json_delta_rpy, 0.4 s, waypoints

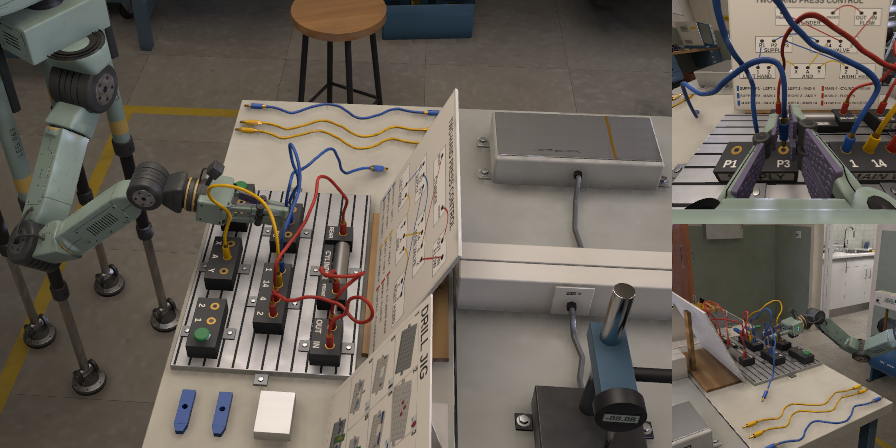R 800 -9 104, 81 55 -19, 56 -83 0, 12. Base. Camera 1672 -865 1199, -48 56 -68, 77 64 -2

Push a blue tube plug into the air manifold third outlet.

{"arm": {"position": {"x": 0.0, "y": 1.5, "z": -5.0}, "rotation": {"roll": 0.3, "pitch": -0.2, "yaw": 0.3}, "grip": 0.00}, "base": {"forward": 0.1, "left": -0.2, "turn_left": 0.0}}
